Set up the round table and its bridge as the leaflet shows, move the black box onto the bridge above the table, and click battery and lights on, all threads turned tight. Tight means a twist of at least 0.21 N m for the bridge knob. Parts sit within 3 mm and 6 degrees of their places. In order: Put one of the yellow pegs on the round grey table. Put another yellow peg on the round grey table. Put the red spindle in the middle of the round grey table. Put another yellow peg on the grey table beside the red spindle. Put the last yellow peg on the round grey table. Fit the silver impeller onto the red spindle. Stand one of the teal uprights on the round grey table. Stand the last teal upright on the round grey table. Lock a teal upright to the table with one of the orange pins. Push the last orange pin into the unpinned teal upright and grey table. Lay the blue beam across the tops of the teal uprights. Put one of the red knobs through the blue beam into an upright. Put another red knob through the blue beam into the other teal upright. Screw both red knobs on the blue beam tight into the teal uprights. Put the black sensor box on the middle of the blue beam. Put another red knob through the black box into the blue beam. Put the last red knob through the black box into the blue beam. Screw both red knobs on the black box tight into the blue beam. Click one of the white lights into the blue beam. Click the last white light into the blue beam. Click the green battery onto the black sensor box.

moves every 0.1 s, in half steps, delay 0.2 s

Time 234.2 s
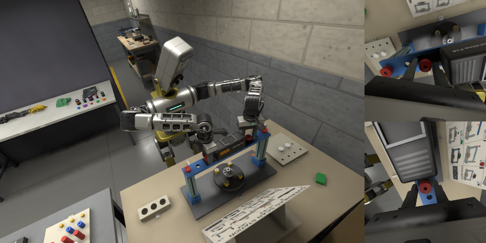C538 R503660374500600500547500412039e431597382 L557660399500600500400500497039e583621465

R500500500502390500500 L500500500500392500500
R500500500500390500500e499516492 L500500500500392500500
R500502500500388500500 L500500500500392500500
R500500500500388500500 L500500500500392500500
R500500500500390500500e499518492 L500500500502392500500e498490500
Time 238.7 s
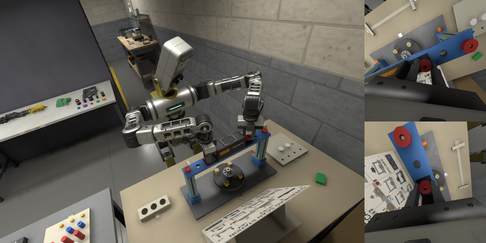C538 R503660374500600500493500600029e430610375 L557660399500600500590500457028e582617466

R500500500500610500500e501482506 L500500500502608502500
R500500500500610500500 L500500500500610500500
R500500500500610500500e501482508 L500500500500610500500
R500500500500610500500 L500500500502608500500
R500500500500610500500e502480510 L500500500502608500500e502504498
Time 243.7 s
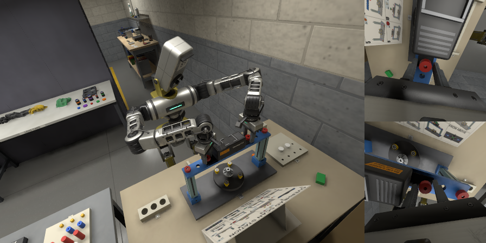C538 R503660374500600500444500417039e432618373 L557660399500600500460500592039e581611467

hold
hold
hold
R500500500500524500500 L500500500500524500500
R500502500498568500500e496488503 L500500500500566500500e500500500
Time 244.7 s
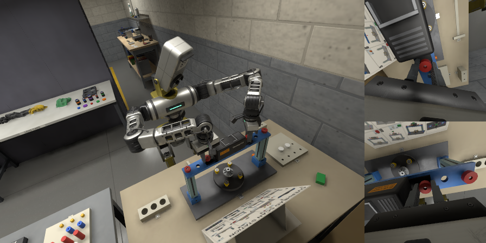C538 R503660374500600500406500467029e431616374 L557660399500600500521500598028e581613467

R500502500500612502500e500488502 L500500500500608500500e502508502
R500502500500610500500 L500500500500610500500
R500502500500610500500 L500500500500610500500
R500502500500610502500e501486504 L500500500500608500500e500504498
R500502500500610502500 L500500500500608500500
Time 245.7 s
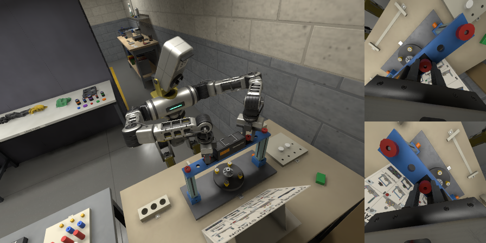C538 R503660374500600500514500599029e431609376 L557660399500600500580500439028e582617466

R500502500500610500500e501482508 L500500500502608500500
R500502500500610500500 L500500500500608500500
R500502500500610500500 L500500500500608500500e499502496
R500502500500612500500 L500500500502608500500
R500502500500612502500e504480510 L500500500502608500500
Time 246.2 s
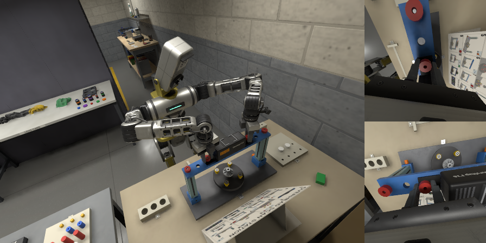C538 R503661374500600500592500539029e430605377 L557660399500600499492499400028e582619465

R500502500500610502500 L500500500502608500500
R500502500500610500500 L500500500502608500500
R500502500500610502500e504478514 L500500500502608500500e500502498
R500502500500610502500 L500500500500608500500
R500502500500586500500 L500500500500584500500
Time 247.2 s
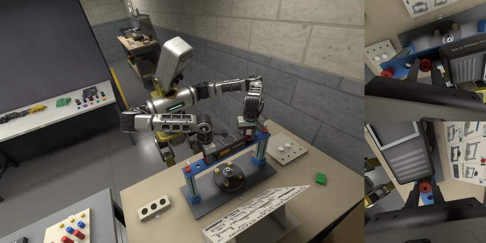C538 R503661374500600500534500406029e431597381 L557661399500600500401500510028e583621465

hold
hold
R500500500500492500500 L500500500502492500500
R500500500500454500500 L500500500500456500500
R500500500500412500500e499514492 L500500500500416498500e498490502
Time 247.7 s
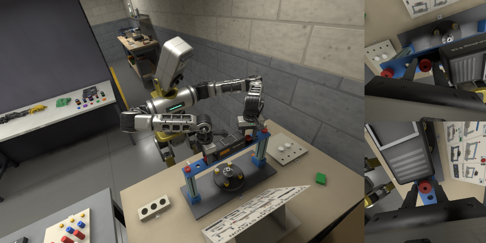C538 R503661374500600500534500406039e431597381 L557661399500600500401500510039e583621465

R500500500500394500500 L500500500500396498500
R500500500500390500500 L500500500500392500500
R500500500500390500500e498520490 L500500500500392500500e500494502
R500500500500390500500 L500500500500392500500
R500500500500390500500e501516492 L500500500500392500500
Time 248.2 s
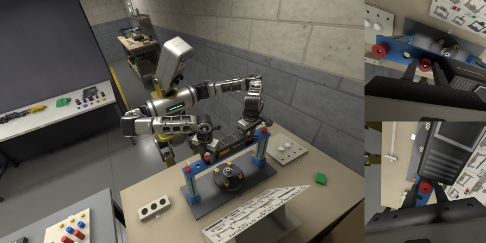C538 R503661374500600500588500453039e431601379 L557661399500600500418500442039e583620465

R500502500500390500500 L500502500500392500500
R500500500500390500500 L500500500500392500500e498490502
R500500500500388500500e501516494 L500500500500392500500
R500500500500388500500 L500498500500392500500
R500500500500390500500 L500500500500392500500
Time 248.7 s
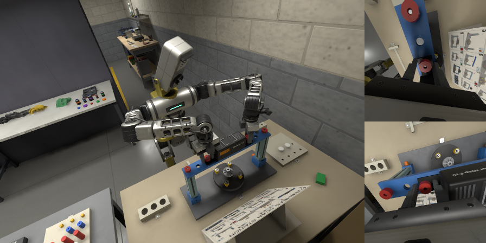C538 R503661374500600500586500551039e430606377 L557661399500600500505500400039e582618465

R500502500500390500500e501514496 L500502500500392500500
R500500500500390500500 L500500500500392500500
R500500500500390500500 L500498502500392500500e498490502
R500500500500390500500 L500500500500392500500
R500500500500390500500e502510498 L500500500500392500500
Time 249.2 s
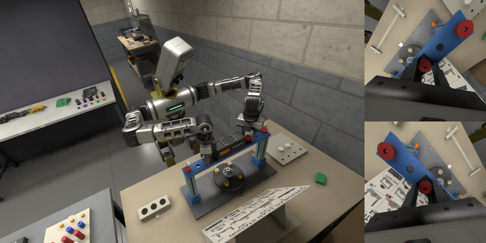C538 R503661374500600500500500600039e431610375 L557661399500600500587500451039e582617466

R500500500500390500500 L500500500500392500500
R500500500500390500500 L500500500500392500500e498490502
R500500500500390500500 L500500500500392500500
R500500500500388500500e502510498 L500500500500392500500
R500500500500388500500 L500502500500392500500e496488501
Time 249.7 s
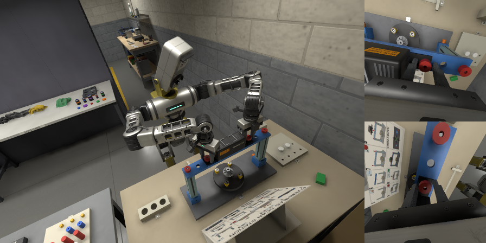C538 R503661374500600500410500543039e431615374 L557661399500600500583500556039e582614466

R500500500500390500500 L500500500500392500500
R500500500500390500500e500508498 L500498500500392500500
R500500500500390500500 L500500500500392500500
R500500500500398500500 L500500500500400500500
R500502500500436500500 L500500500500438500500
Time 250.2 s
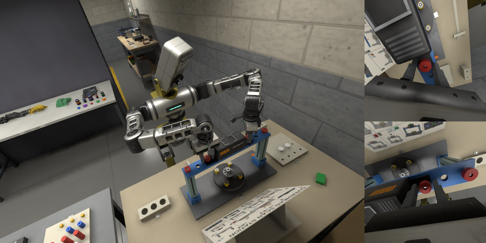C538 R503661374500600500411500454039e431617374 L557661399500600500507500600039e581612467

R502502500500476500500 L500500500500476500500
hold
R500498500500500500481 L500500500500500500481
hold
hold
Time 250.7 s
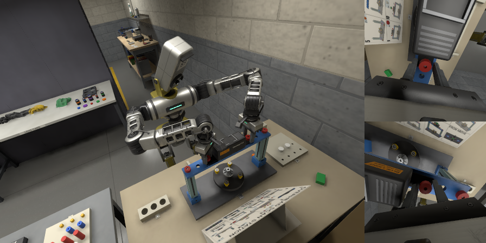C538 R503661374500600500444499417039e432619373 L557661399500600500460500592039e581611467

hold
R500500500502508500500e494494501 L500500500500508500500
R500500500500546500500e496490501 L500500500500546500500e498498500
R500500500500586500500 L500500500500586500500
R500500500500606500500 L500500500500604500500
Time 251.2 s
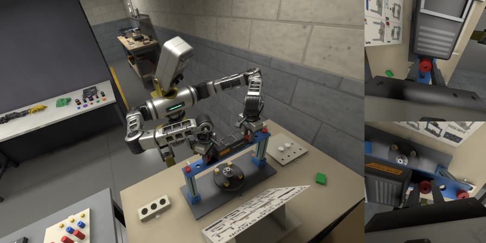C538 R503661374500600500439499421028e432618373 L557661399500600500466500594028e581611467

R500500502500610500500e496488503 L500500500500606500500
R500500502500612500500 L500500500500608500500e502506500
R500500502500610500500 L500500500500608500500
R500500502500610500500 L500500500500608500500
R500500500500610500500 L500500500500608502500e502508500
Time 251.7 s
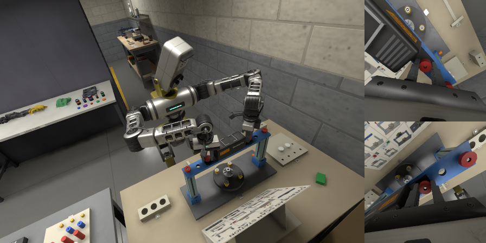C538 R503661374500600500400500507028e431615374 L557661399500600500558500582028e582613466

R500500500498610500500e499484504 L500500500500608502500
R500500500498612500500 L500500500500608500500
R500500502500612500500 L500500500500608500500
R500500500500610500500e501484504 L500500500500608502500e500504498
R500500500500610502500 L500500500500608500500
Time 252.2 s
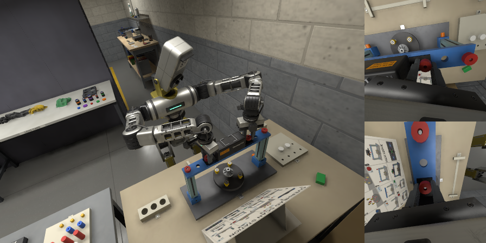C538 R503661374500600500455500589028e431613375 L557661399500600500600500496028e582616466

R500500500500610502500 L500500500500608500500
R500500500500610502500e501484506 L500500500502608500500
R500500500500612502500 L500500500502608500500
R500500500500612502500 L500500500500610500500e500502498
R500500500500610502500 L500500500500608500500
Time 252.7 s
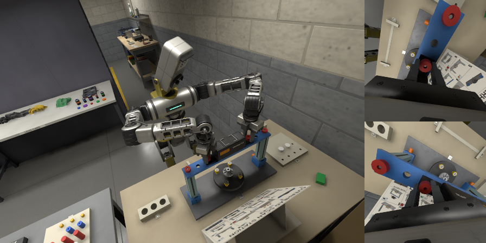C538 R503661374500600500561499579028e430608376 L557661399500600500541500409028e582618465

R500500500500610502500e503480508 L500500500502608500500
R500500500500610502500 L500500500502608500500
R500500500500610502500 L500500500500608500500
R500500500500612502500e504478512 L500500500502608500500e500504498
R500500500500612502500 L500500500502608500500
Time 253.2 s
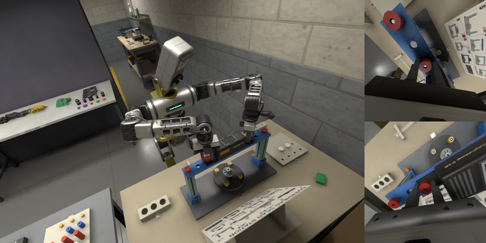C538 R503661374501600500600499499028e430604377 L557661399500600500454500411028e583619465

R500500500500610502500 L500500500500608500500
R500500500500610502500e506478513 L500500500500608500500e500504498
R500500500500604502500 L500500500500602500500
R500500500500566502500 L500500500500564500500
L500500500500524500500
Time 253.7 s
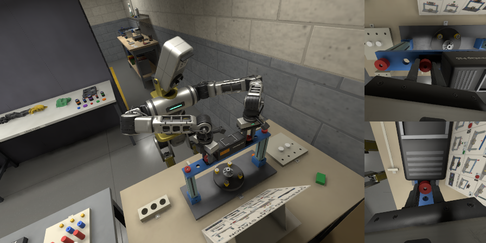C538 R503661374501600499551499414028e431599380 L557661399500600500400500491028e583621465

hold
hold
R500500500502500502511 L500500500500500500511
hold
hold
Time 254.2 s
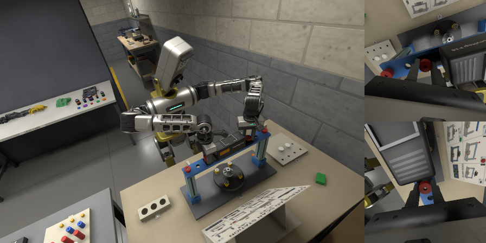C538 R503661374500600499534499406028e431597381 L557661399500600500401500510034e583621465

R500500500500500500500
R498500500500492500500 L500500500500492500500
R498500500500454500500 L500500500500454500500
R500500500500414500500e497514492 L500500500500414500500e498492500
R500500500500394500500 L500500500500396500500
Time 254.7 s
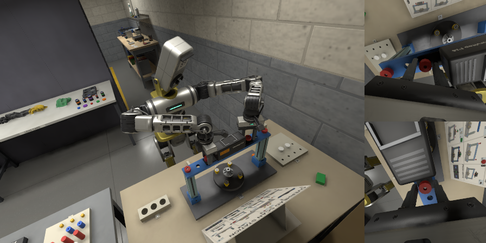C538 R503661374500600500547500412039e431599380 L557661399500600500400500496039e583621465

R500498500500390500500 L500500500500394500500
R500500500502390500500e496518490 L500500500502392500500e498492500
R500500500502390500500 L500500500502392500500
R500500500500388500500 L500498500500392498500
R500500500500388498500e499518492 L500500500500392498500e500492502
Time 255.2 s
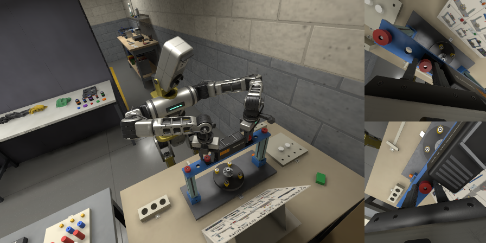C538 R503661374500600500598500482039e431603378 L557661399500600500440500420039e583620465

R500502500500390500500 L500500500500392500500
R500500500500390500500 L500500500500392500500
R500500500500390500500e501514496 L500502500500392500500e500492502
R500500500500390500500 L500502500500392500500
R500500502500390500500 L500498500500392500500
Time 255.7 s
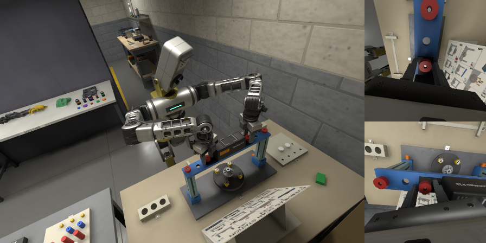C538 R503661374500600500566500575039e431608376 L557661399500600500535500406039e582618465

R500500500500390500500e501512496 L500500500500392500500e498490502
R500500500500390500500 L500500500500392500500
R500500500500390500500 L500500500500392500500
R500502500500390500500e502510498 L500500500500392500500
R500502498500390500500 L500500500500392500500
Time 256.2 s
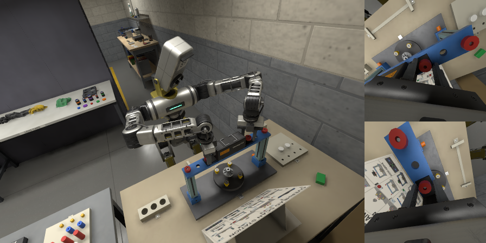C538 R503661374500600500470500595039e431611375 L557661399500600500598500479039e582616466

R500498500500388500500 L500498500500392500500e498490502
R500500500500388500500 L500500500500392500500
R500500500500390500500 L500500500500392500500e496486501
R500500500500390500500e500510498 L500502500500392500500
R500500500500390500500 L500498500500392500500
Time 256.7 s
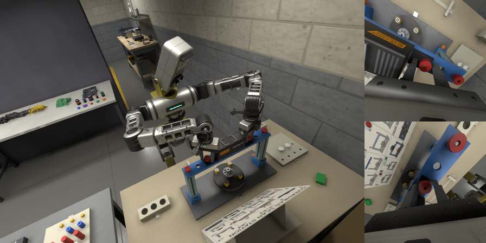C538 R503661374500600500403500523039e431615374 L557661399500600500570500571039e582614466

R500500500500390500500e500508498 L500500500500392500500
R500502500502390500500 L500500500500392500500
R500500500502396500500 L500500500500400500500
R500500500500434500500e500502500 L500500500500438500500
L500500500500476500500
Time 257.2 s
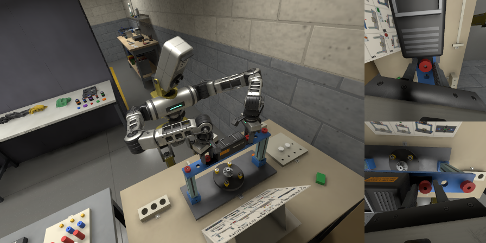C538 R503661374500600500429500430039e431618373 L557661399500600500478500598039e581612467

hold
R500500500500500500475 L500500500500500500475
hold
hold
hold
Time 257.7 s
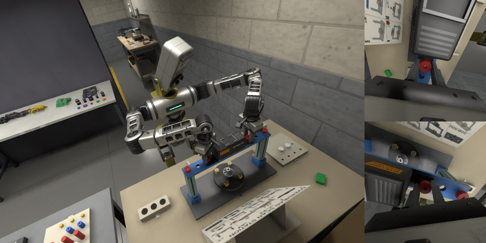C538 R503661374500600500444500417028e431618373 L557661399500600500460500592028e581612467

R500500500500508500500 L500500500500508500500
R500500500500546500500 L500500500500546500500e500498500
R500500500500586500500 L500500500500584500500
R500500500500606500500 L500500500500602500500
R500500500500610500500e498488502 L500500500500606500500
R500500500500610500500 L500500500500608500500e500504500
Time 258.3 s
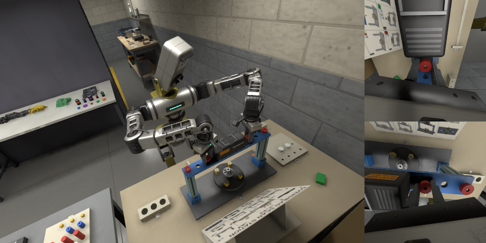C538 R503661374500600500420500439028e431617373 L557661399500600500491500600028e581612467

R500500500500610500500 L500500500500606500500
R500500500500610500500 L500500500500606500500
R500500500500610500500e498486502 L500500500500606500500
R500500500500610500500 L500500500500608500500
R500500500500610502500 L500500500500608502500e502506502
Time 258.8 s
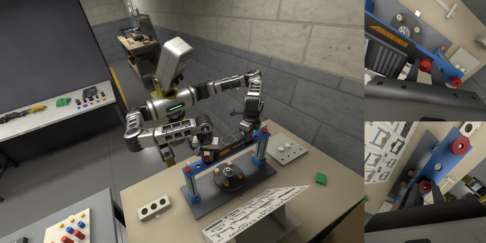C538 R503661374500600500407500536028e431615374 L557661399500600500578500563028e582614466

R500500500500610502500 L500500500500606502500
R500500500500610502500e497486505 L500500500500606500500
R500500500500610502500 L500500500500606502500
R500500500500610502500e501482506 L500500500500606502500e500504498
R500500500500610502500 L500500500500608500500
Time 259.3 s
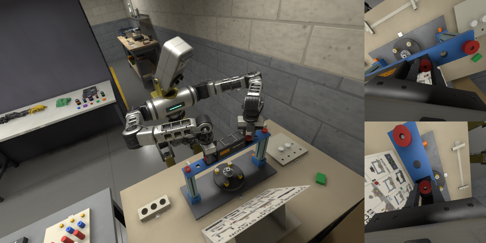C538 R503661374500600500482500598028e431612375 L557661399500600500595500469028e582616466

R500500500500610500500 L500500500500608500500
R500500500500610500500e499482506 L500500500502606502500
R500500500500610500500 L500500500502606500500
R500500502500610500500 L500500500500606500500e500502498
R500500502500608500500 L500500500502606500500
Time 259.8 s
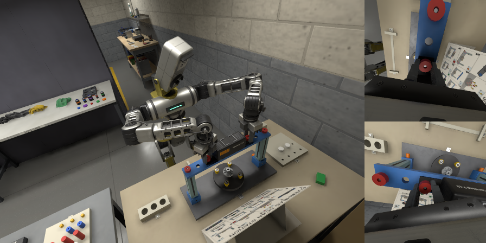C538 R503661374500600500575500567028e430608376 L557661399500600500526500403028e583619465

R500500502500600500500e501482508 L500500500502598500500
R500500502500590500500 L500500500502590500500
R500500502500586500500 L500500500502586500500
R500500500500586500500e503484508 L500500500502586500500e500500498
R500500500500586500500 L500500500500588500500
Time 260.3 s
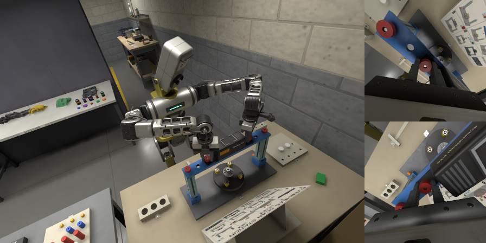C538 R503661374500600500596500471028e431603378 L557661399500600500433500426028e583621465

R500500500500588500500 L500500500500590500500
R500500498500590502500e504482512 L500500500500590500500
R498500498500584500500 L500500500500582500500
R498500500500552500500 L500500502500552500500
hold
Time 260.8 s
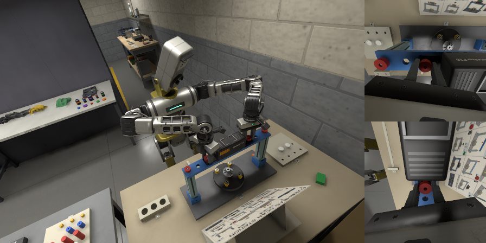C538 R503661374500600500555500416029e431599380 L557661399500600500401500487029e583621465

R502500502
hold
R502500502500504500511 L500500500500504500510
hold
hold
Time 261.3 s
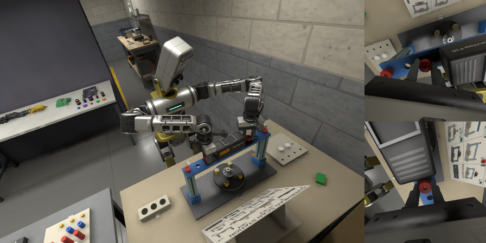C538 R502661374500600500536500407028e431598381 L557661399500600500400500509029e583622465

hold
R500496498 L500496500
R500478500 L500478500e498484502
R498454500 L500454500
R488434504500496500500 L500430500
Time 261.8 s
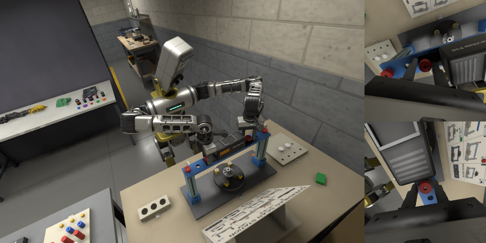C538 R503661374500600500534500406039e431598381 L557661399500600500401500510039e583622464

R471430511500490500500 L506418499500496500500
R435444524500480500500e434468506 L535436501500480500500
R401464540500472500500e401474501 L569470503500464500503
R386474546502476500500e385482504 L596514503500452500500
R384476545502486502500 L606546504500446500500
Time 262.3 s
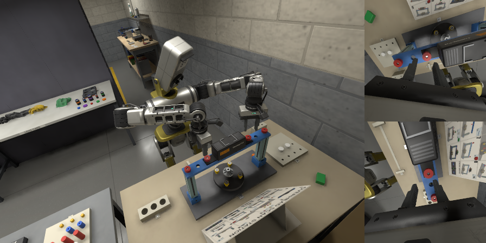C538 R496646377500600499541499409039e423591383 L560644399500600500400500505039e581615463

R386476544500506502500 L610564505500444500500
R391476543500522502500 L608570507500444498500e512524522
R411480536502528502500 L601576514500446498500e510522525
R435488524502526502500 L595582524500448498503
R466494514500516502500 L584590533500452498500
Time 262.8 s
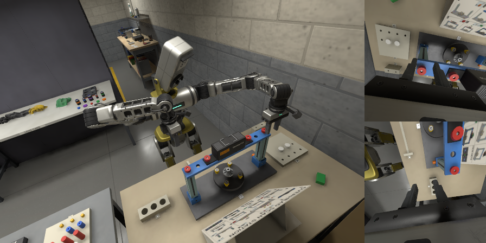C538 R465639389501600499545499411039e393588387 L588655400499600500410499457042e584620470

L573594541500456498500
L560600549500460500500
R500502500 L551602555500464500500
L546602558500466498500
L544602558500468498500
